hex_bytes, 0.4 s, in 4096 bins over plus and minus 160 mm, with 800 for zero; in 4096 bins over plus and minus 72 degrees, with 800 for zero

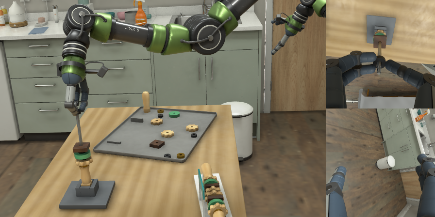R 457 434 1960, -45 54 71, 19 -72 67, 126, tips 0 -75 146, 12 74 147, -12 74 147. L -250 420 1118, -6 100 0, -9 0 -100, 14, tips 0 16 129, 12 -15 131, -12 -15 130. Base. Camera 675, -2 35 94, 100 6 0

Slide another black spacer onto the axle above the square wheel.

8008008008008008000008008008008008008008008008008307F9A2880362F7FCE8F800800800800800800800800800800800800
